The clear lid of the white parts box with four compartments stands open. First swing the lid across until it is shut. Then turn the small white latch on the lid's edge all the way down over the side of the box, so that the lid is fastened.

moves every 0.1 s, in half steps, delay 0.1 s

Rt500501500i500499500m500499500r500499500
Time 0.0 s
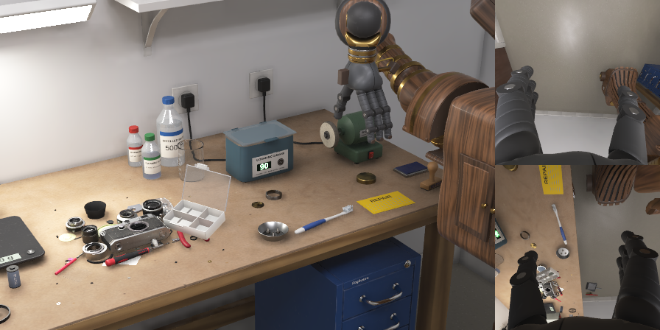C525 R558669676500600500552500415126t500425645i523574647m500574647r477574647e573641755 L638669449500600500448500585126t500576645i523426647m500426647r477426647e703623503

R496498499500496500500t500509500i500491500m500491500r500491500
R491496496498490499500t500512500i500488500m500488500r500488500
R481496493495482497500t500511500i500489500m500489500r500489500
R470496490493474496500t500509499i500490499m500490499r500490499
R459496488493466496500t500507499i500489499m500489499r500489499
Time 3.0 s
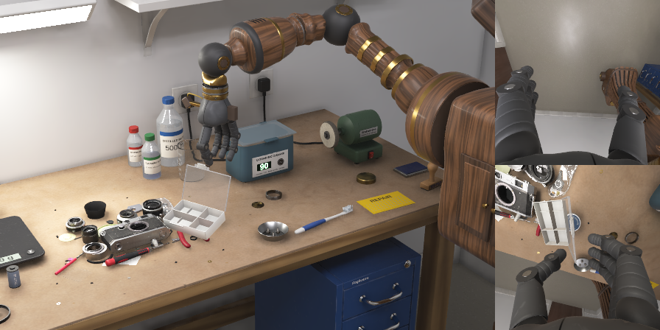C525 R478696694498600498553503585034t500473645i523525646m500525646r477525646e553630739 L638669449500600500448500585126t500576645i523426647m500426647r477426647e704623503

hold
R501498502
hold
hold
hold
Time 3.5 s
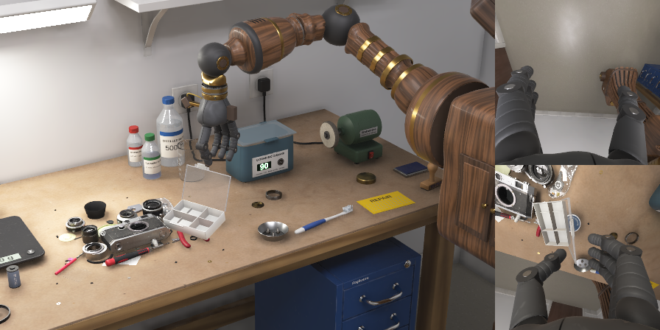C525 R477696694498600497554503584034t500473645i523525646m500525646r477525646e553630739 L638669449500600500448500585126t500576645i523426647m500426647r477426647e703623503

hold
R496520495
R492540492499500502500
R489542489
R488538485
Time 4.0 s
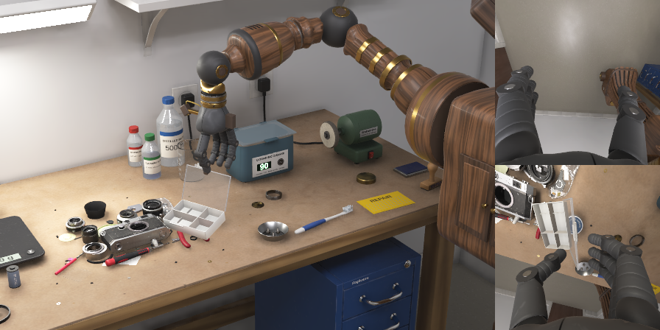C525 R476703693497600497553504584034t500473645i523525646m500525646r477525646e550631737 L638669449500600500448500585126t500576645i523426647m500426647r477426647e704623503

R488532480502500499500
R487526475
R484520473503500497500
R482518472505500496500
R479516470507500496500
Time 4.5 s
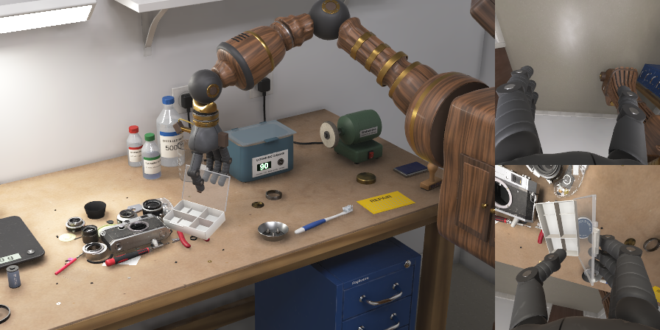C525 R472710686500600500554500584034t500473645i523525646m500525646r477525646e543621723 L638669449500600500448500585126t500576645i523426647m500426647r477426647e704623503

R479514470507500496500
R485514475507500496500
R489516482507500496500
R492516488507500496500
R493516489505500496500
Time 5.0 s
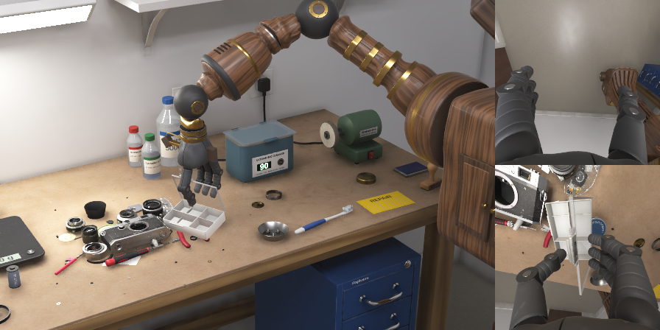C525 R468715680504600508553491584034t500473645i523525646m500525646r477525646e535617705 L638669449500600500448500585126t500576645i523426647m500426647r477426647e704623503

R495514491503500497500
R496510495
R499504498502500499500
R500500500
hold
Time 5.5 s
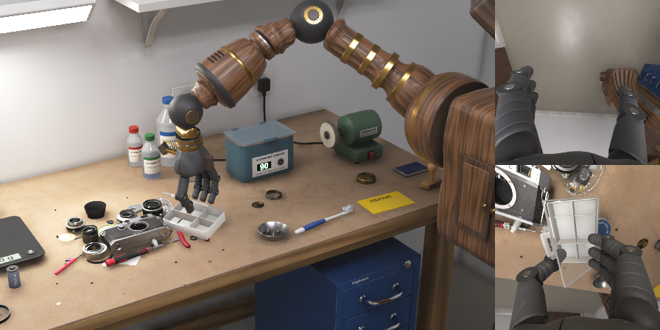C525 R467717678506599510553488584034t500473645i523525646m500525646r477525646e533618700 L638669449500600500448500585126t500576645i523426647m500426647r477426647e704623503

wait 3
R502498499
hold
R502498501
hold
hold
R500500500
R501504502t500492500i500509500m500509500r500509500
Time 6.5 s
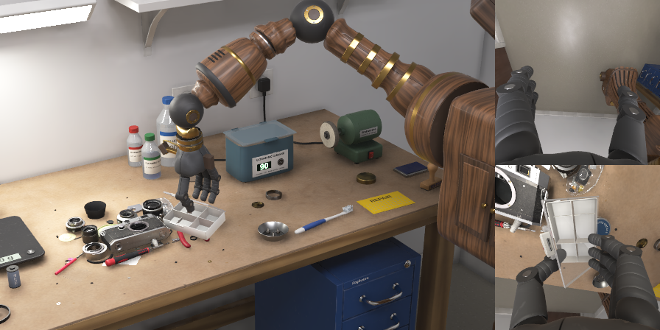C525 R467717678506599510553488584034t500473645i523525646m500525646r477525646e533617701 L638669449500600500448500585126t500576645i523426647m500426647r477426647e704623503

R504514505502500499500t500483500i500517500m500517500r500517500
R505520509t500476500i500524501m500524501r500524501
R504520507502500499500t500476500i500523500m500523500r500523500
R503520503 L501498502
R499522498 L500500500
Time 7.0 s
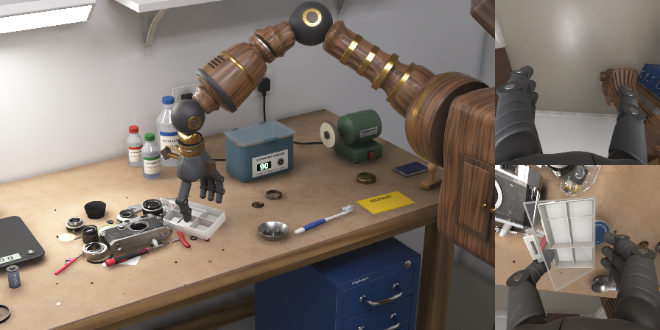C525 R468722680506599512553487584085t500448646i523551647m500551647r477551647e532619701 L638668449500600500448500585126t500576645i523426647m500426647r477426647e703623503

R497520497
R497518497 L502500499
R499514498
R499508498
R497500497
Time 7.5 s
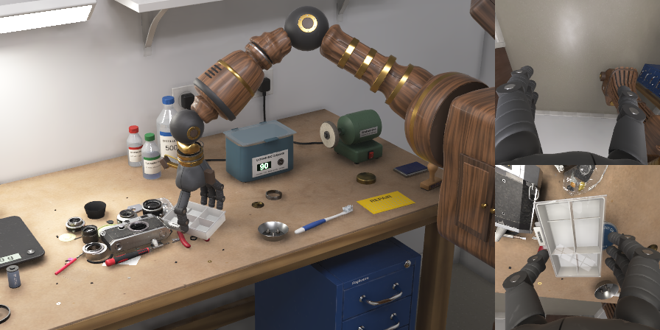C525 R467727679506599512553486584092t500444645i523554646m500554646r477554646e530621699 L638669449500600500448500585126t500576645i523426647m500426647r477426647e704623502

R497492497 L498500501
R496484501
R492476510
R493478521
R494486531
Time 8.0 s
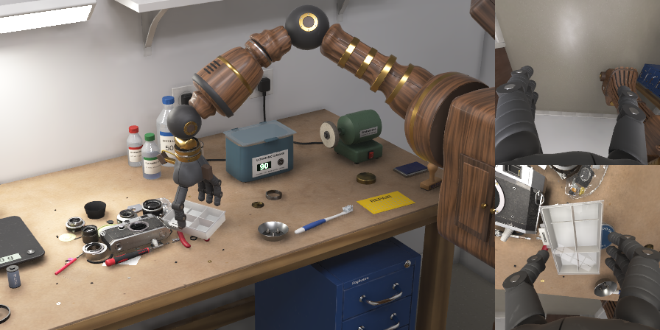C525 R466723681506599512553487584092t500444645i523554646m500554646r477554646e531621700 L638669449500600500448500585126t500576645i523426647m500426647r477426647e703623503

R495496535
R496504530
R499510521
R501512510
R501508504
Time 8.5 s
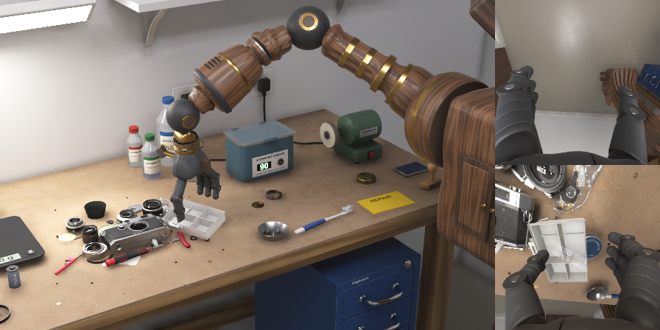C525 R465724687506599511553487584092t500444645i523554646m500554646r477554646e531623705 L637669449500600500448500585126t500576645i523426647m500426647r477426647e703623503

L504498501
R502506501 L501498502
R501506502t500501500 L494498500
Rt500502500
R501504502501500498500
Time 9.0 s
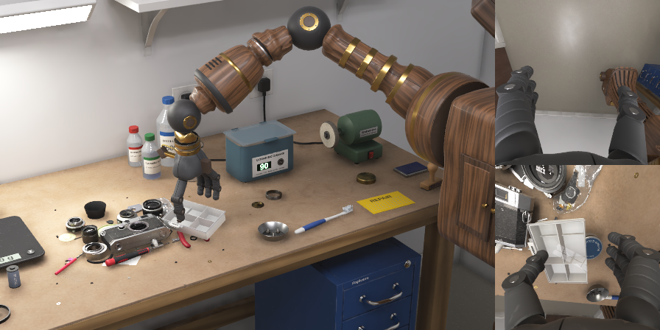C525 R465724688506599511553488584093t500443645i523554646m500554646r477554646e532623706 L638669449500600500448500585126t500576645i523426647m500426647r477426647e703622503

hold
Rt500503500
R500500500
R499490496501498498500 L501500502
R498486494
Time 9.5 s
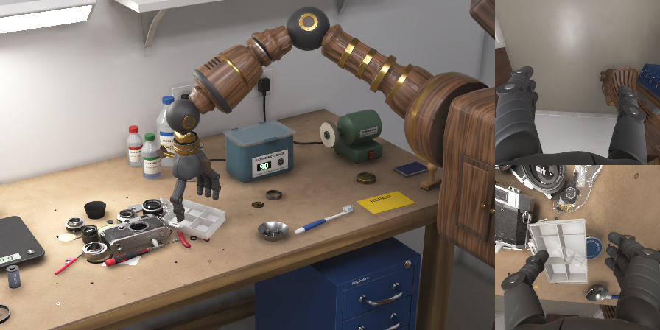C525 R465723688507599511553487584092t500444645i523554646m500554646r477554646e532623705 L637669449500600500448500586126t500576645i523426647m500426647r477426647e703623503

R494490485t500501500
R488498478t500499500 L502500499
R485506475
R488510478
R494512487
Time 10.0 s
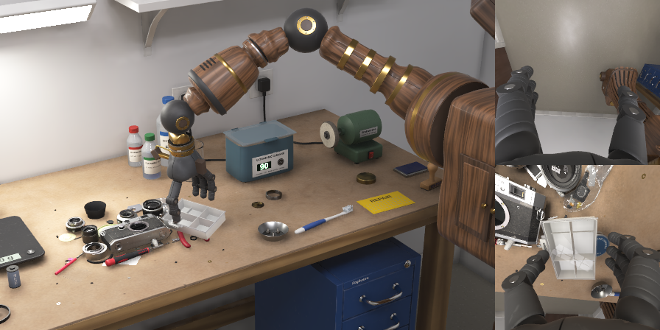C525 R462723682507599512552486584092t500444645i523554646m500554646r477554646e529623698 L638669449500600500448500585126t500576645i523426647m500426647r477426647e704623502

R497510497 L502498501
R500512500
R501512502 L500500500
R501512502
R500514500 L498498501
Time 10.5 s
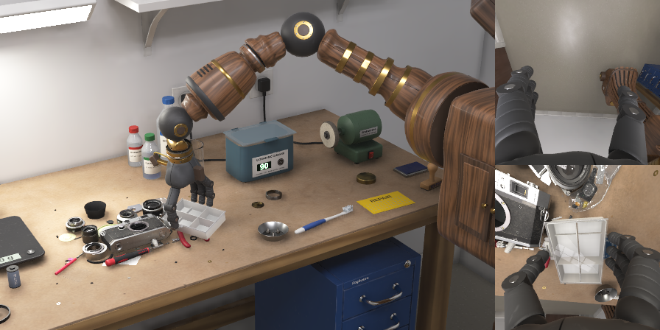C525 R462726682507599511552486584092t500444645i523554646m500554646r477554646e528624696 L638669449500600500448500585126t500576645i523426647m500426647r477426647e704623502

R500512500
R500510500
R500506500t500500501
hold
hold
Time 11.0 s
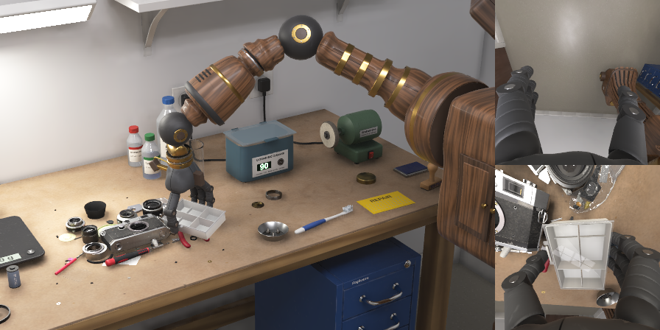C525 R461729682507599512552486584092t500444645i523554646m500554646r477554646e527625696 L638669449500600500448500585126t500576645i523426647m500426647r477426647e703623503

Rt500505500i500495500m500495500r500495500
Rt500512500i500488500m500488500r500488500
R502500501t500506500i500497500m500497500r500497500
Rt500514500i500495501m500495501r500495501
Rt500524499i500492501m500492501r500492501
R500500500t500525499i500489501m500489501r500490501
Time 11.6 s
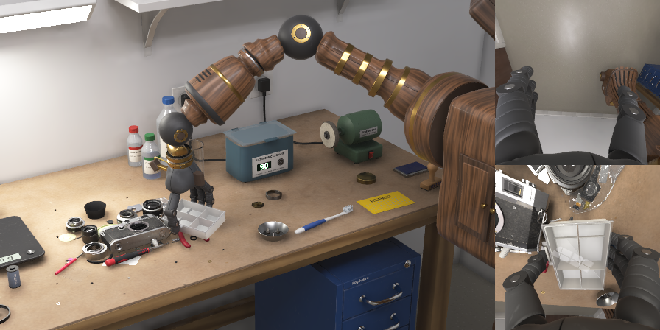C525 R461729682507599512552486584085t500448645i523551647m500551647r477551647e527625696 L638669449500600500448500585126t500576645i523426647m500426647r477426647e704623503

Rt500525498i500486500m500486500r500486500 L502498501
Ri500485500m500485500r500485500 L500500500
L496500499
R500500500
hold
